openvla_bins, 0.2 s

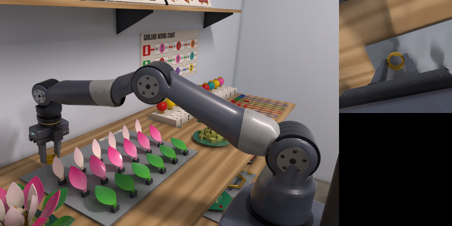R -387 141 920, -14 90 40, 54 -27 80, 40. Base. Camera 525, 4 -94 -34

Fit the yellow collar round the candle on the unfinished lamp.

156 99 133 129 136 131 81 128 128 128
